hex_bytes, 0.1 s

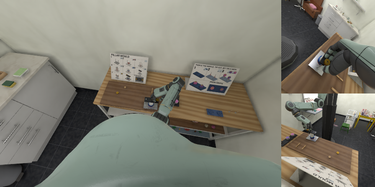R 156 830 437, 0 100 0, -100 0 -2, 34, tips 19 30 149, 31 82 150, 8 82 150, -13 48 79. Camera 979, 0 86 52, 100 0 0

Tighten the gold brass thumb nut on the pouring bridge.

800800800800800800B48800800800800800800800800800800800800
